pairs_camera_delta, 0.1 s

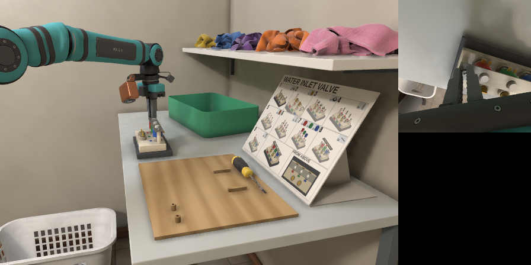R -180 -69 1191, 1 96 29, 72 19 -67, 8. Camera 376, -1 -96 -28

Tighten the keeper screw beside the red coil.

position x=-1 y=+0 z=+0 rotation rx=+0.2 ry=+30.1 rz=+9.3 grip=-8
